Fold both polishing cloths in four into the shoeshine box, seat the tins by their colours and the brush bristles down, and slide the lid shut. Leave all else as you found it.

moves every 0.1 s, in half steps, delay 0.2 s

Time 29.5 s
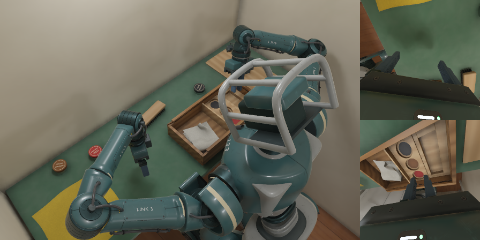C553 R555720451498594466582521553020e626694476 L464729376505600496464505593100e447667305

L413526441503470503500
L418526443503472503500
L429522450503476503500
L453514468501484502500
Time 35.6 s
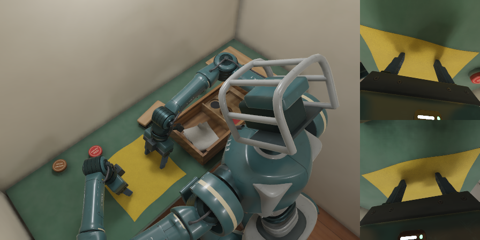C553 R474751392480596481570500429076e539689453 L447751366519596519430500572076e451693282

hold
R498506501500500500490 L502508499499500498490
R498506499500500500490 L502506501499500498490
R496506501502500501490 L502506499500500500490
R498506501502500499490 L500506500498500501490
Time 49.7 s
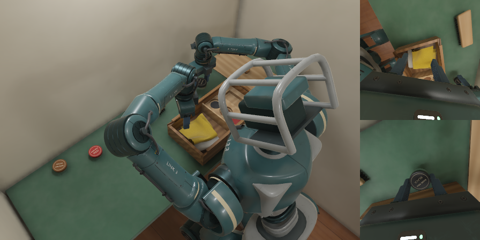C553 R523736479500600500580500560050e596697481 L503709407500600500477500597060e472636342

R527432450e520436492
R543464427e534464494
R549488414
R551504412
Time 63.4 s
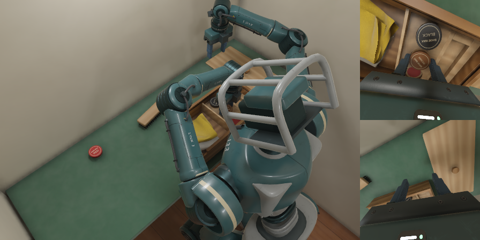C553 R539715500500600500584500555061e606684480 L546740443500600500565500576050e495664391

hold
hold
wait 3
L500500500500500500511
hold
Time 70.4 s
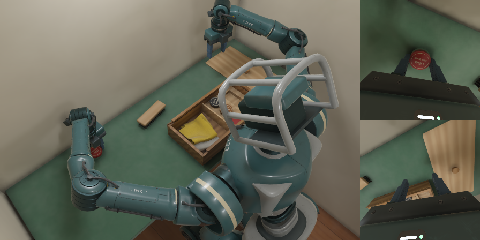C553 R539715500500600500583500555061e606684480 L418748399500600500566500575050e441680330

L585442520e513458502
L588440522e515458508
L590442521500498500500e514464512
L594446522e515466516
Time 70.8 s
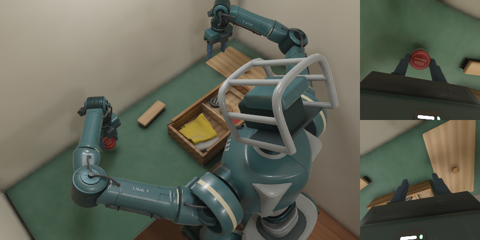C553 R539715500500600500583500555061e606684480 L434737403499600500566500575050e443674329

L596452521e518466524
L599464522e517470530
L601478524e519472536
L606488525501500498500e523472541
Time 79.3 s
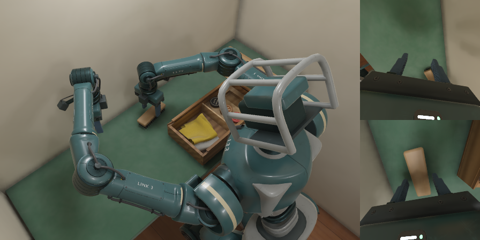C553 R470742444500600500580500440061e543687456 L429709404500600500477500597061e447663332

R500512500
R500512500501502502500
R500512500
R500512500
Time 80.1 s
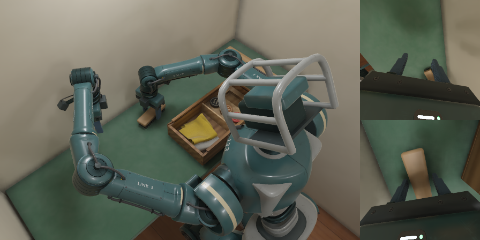C553 R470747445500600500580501439061e544689457 L429709404500600500477500597061e447663332

hold
hold
R500500500500500500460
R500500500500500500460
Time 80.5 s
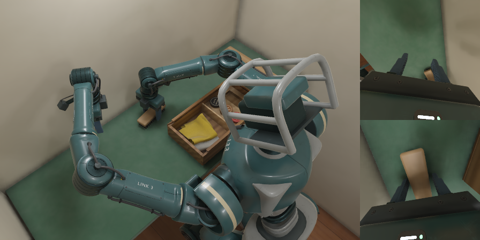C553 R470749445500600500580501439061e544690457 L429709404500600500477500597061e447663332

R500500500500500500460
R500500500499500498460
R500500500500500500490
R500500500500500500490
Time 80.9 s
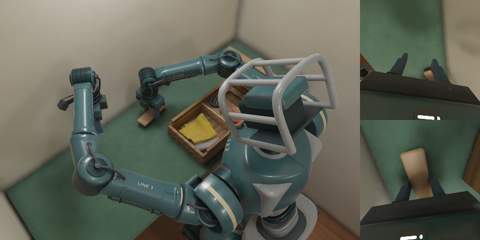C553 R470749445500600500580501439045e544690457 L429709404500600500477500597061e447663332

R500500500500500500490
hold
hold
hold
hold
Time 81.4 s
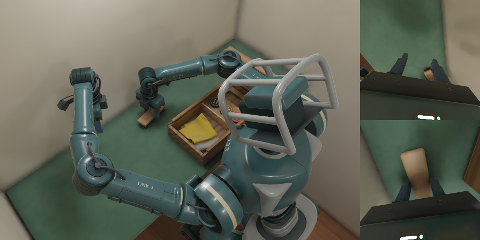C553 R470749445500600500580500440045e544690457 L429709404500600500477500597061e447663332

R515472502500490500500
R533444505500480500500
R546422507500472500500
R554416505499468498500
R562416506499464498500
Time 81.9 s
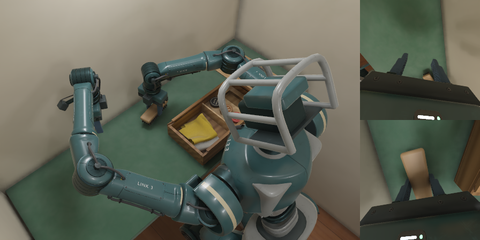C553 R474741445499600500585501447045e547687460 L429709404500600500477500597061e447663332

R571422508499462498500
R583438511499460498500
R593456510499458498500
R602476511499458498500
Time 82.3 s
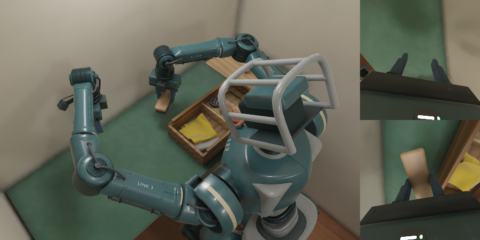C553 R488724447499600500596501472045e557679466 L429709404500600500477500597061e447663332

R606490512499460498500
R607498514499460498500e595504530
R606500512499460498500
R606500512499462498500
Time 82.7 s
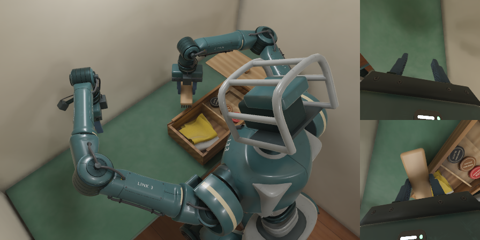C553 R509720450499600500600501501045e575678475 L429709404500600500477500597061e447663332

R606500512499462498500
R604500513499460498500
R607502514499460498500
R607504514499458498500
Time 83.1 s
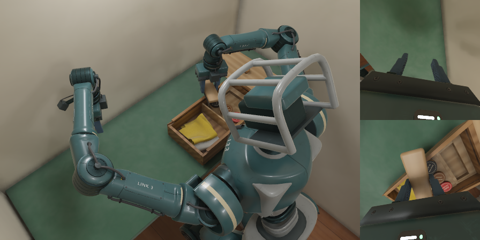C553 R531720453499600500596501529045e596681479 L429709404500600500477500597061e447663332

R604508513499458498500
R593528512499462498500
R578552510499468498500
R548570506499478498500e564528477
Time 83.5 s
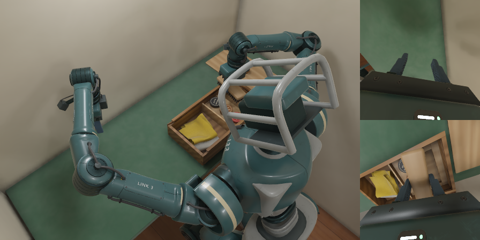C553 R553721455499600500583501556045e619686478 L429709404500600500477500597061e447663332

R518574503500488500500e533520486
R500550500500494500500
R500524500
R500506500 L500500500
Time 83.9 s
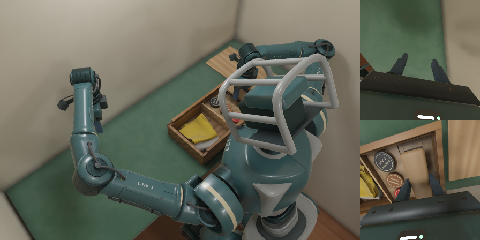C553 R561735456500600499574500567045e633692473 L429709404500600500477500597061e447663332

hold
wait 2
R500502500
R500506500
R500510500
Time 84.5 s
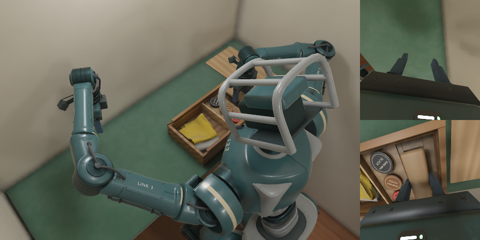C553 R561737456500600499574501568045e633693473 L429709404500600500477500597061e447663332

R501512502
R501512502
R500512500
R499512498
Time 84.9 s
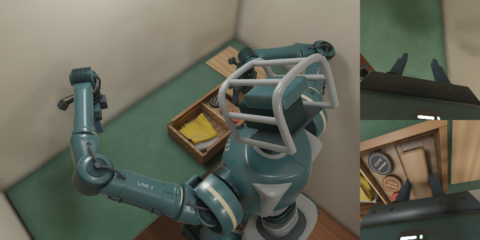C553 R561739457500600499574501567045e633694473 L429709404500600500477500597061e447663332

R500510500
R500510500
R500510500
R500512500
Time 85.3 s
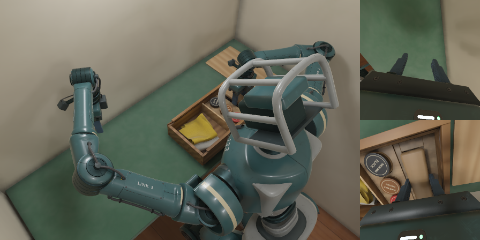C553 R561741457500600499574501568045e633694473 L429709404500600500477500597061e447663332

R500512500
R500500500
hold
hold
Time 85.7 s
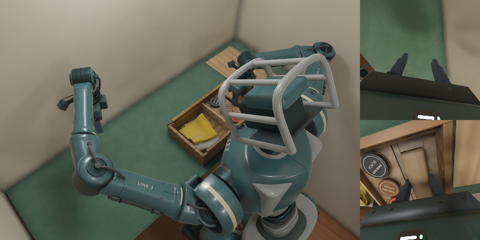C553 R561743457500600499574501567045e634695473 L429709404500600500477500597061e447663332

hold
hold
hold
R500500500500500500510
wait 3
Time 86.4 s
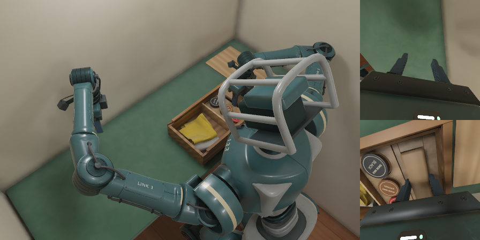C553 R561743457500600499574501567047e634695473 L429709404500600500477500597061e447663332

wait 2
R499498498500502500500
R499476498500516500500
R499448498500536500500
R499424502500554500500
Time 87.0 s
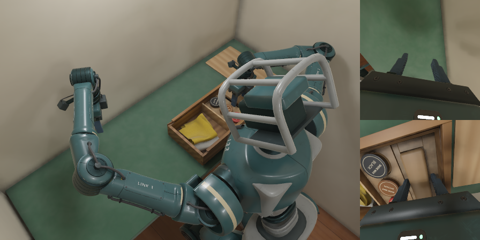C553 R561743457500600499574500567055e634695473 L429709404500600500477500597061e447663332

R502418508500564500503
R508428525500568500500
R515448542498570501500
R522474565498570499500
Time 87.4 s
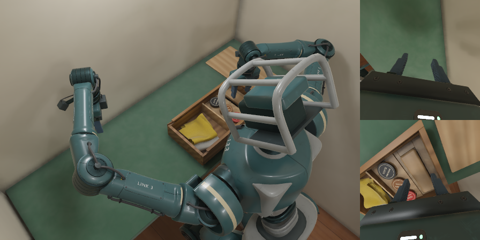C553 R561729457500600500593500538057e632691473 L429709404500600500477500597061e447663332

R525498582500570500500
R527518590500570500500
R527530588500568500500
R526540586500568500500
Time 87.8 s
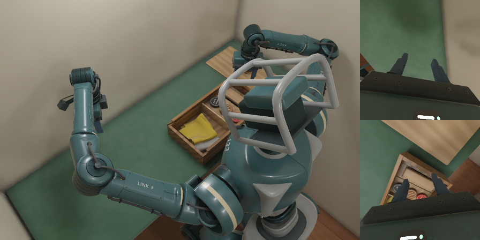C553 R565722470500600500599500487058e636691472 L429709404500600500477500597061e447663332

R527548588502568499500
R527552590502568499500
R528554592502566499500
R526550586500562500500e499502498
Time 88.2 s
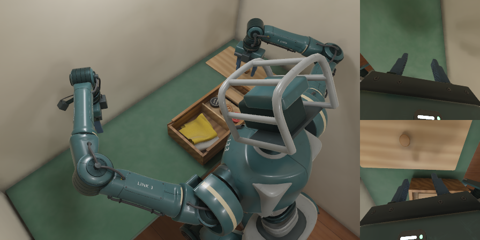C553 R571730488500600499581500441058e640694469 L429709404500600500477500597061e447663332

R526546578501558502500
R516530554502538501500
R508518527502518499500
R498506509502506499500
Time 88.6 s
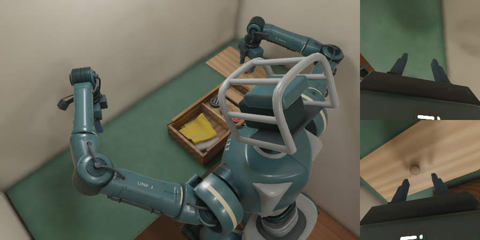C553 R576740506500600499545499411058e640695469 L429709404500600500477500597061e447663332

hold
hold
R500500500
hold
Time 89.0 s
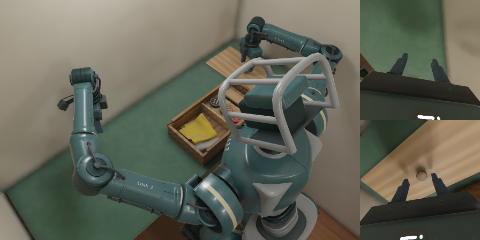C553 R577742509500600500537500407058e640695470 L429709404500600500477500597061e447663332

hold
R500502500500500500490
R500506500
R501510498
R501512498
R501512498
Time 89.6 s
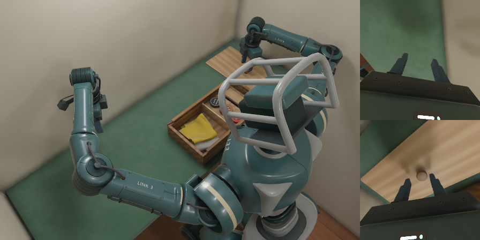C553 R577743509500600500537500407048e640696470 L429709404500600500477500597061e447663332

R499512498
R500512500500502500500
R502512499
R501512498
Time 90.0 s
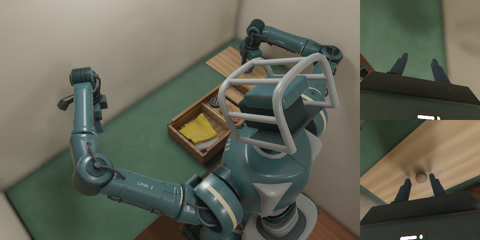C553 R577745509500600500537500407048e640696469 L429709404500600500477500597061e447663332

R501512498
R501512498
R502512499
R500512500
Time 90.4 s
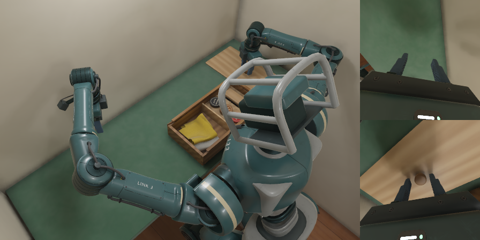C553 R578748508500600500537500407048e641696469 L429709404500600500477500597061e447663332

R500510500
R499504498
hold
hold
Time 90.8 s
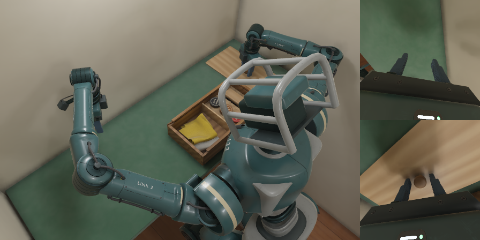C553 R578750508500600500537500407048e641697469 L429709404500600500477500597061e447663332

R500500500498502501460
R500500500498502501460
R500500500500500500460
R500500500500500500465
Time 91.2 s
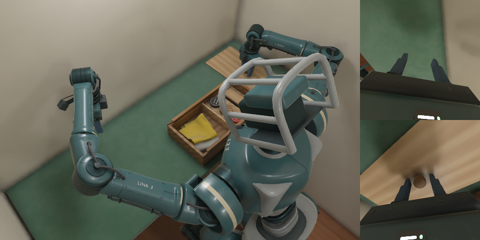C553 R578750508500600500536500407044e641697469 L429709404500600500477500597061e447663332

R500500500500500500500
hold
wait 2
R500468500 L514500512
R500436500 L526500524
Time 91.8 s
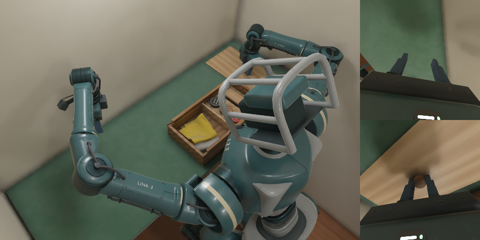C553 R578750508500600500536500407029e641697469 L429709404500600500477500597061e447663332

R500408500 L523500520
R500400500
R500406500
R500424500
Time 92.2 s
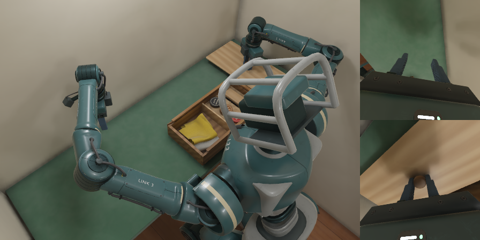C553 R578739508500600500536500407029e640695469 L433709408500600500477500597061e448662335

R500456500
hold
hold
hold
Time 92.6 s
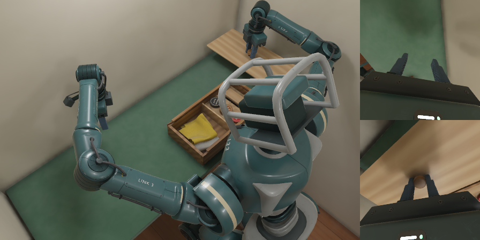C553 R578724508500600500536500407029e637693471 L433709408500600500477500597061e448662335

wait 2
B498505500
B496513499
B494522498
B492527497
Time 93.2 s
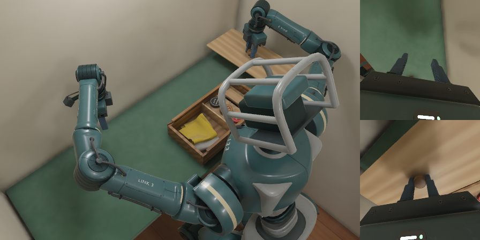C553 R578724508500600499536499407029e637693470 L433709408500600500477500597061e447662334

B492528498
B493524498
B495517499
hold
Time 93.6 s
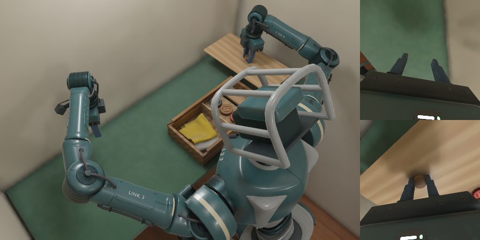C553 R573724498500600500535500406029e632693461 L428709399500600500478500597061e442662326

hold
R502500501
hold
hold
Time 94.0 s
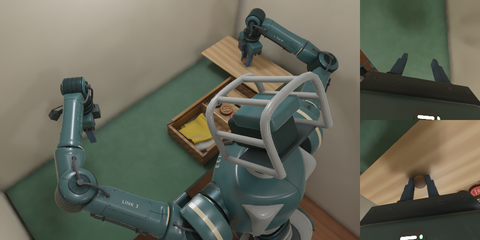C553 R571724494500600500535500406029e630693456 L426709395500600500478500598061e439662322

hold
hold
R477496473500490500500
R454492445500480500500
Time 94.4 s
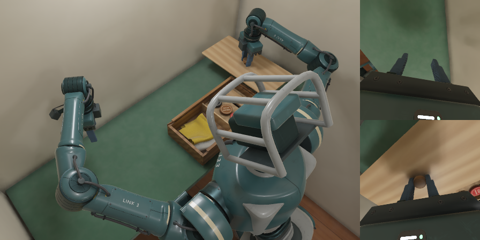C553 R571724494500600500535500406029e631693457 L426709395500600500478500598061e440662322

R438488425500472500500
R431488416498470501500
R428490413498468501500
R425490412498468501500
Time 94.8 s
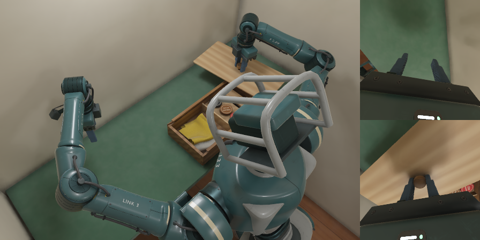C553 R562722483500600500549500413029e628692458 L426709395500600500478500598061e440662322

R428492413499468502500e448484520
R427494411499466502500
R427494411501466502500
R428496413500466500500
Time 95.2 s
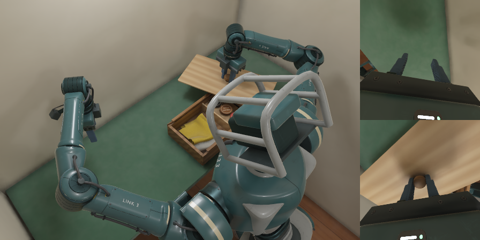C553 R546720464499600499568500427029e618690462 L426709395500600500478500598061e440662322

R428498413500466500500
R428500413499466502500e411486510
R428500413499466502500e409482504
R425500412501466502500
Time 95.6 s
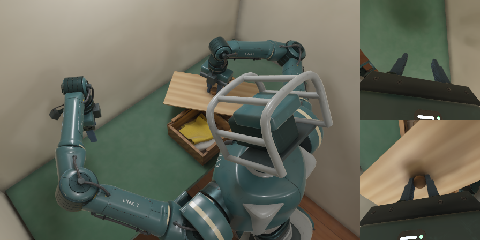C553 R531720446499600499584500446029e602688466 L426709395500600500478500598061e440662322

R425498412501466502500
R428498413501466502500
R428498413501466502500
R428500415501466502500
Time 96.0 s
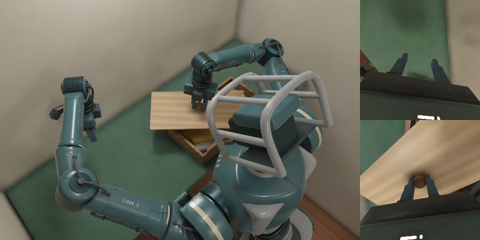C553 R516720427498600499595501469029e581684465 L426709395500600500478500598061e440662322

R428500415501466502500
R428500415499466502500e406486453
R427498411499466502500
R428498413501466502500
